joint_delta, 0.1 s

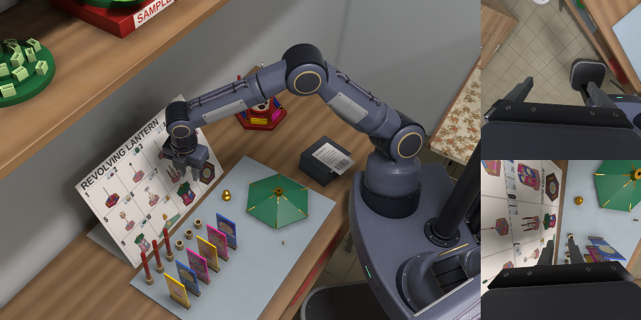R joints -10 51 -22 64 -8 68 -60, 595 -262 191, -4 -7 -100, -85 52 0, 28. L joints 13 4 -9 88 -18 82 -20, 373 428 374, 0 0 -100, 0 -100 0, 110. Torso joints 577. Base. Camera 603 616 1257, -11 -64 -76, -99 15 1

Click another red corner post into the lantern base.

R476548513434518522555500 B500500500
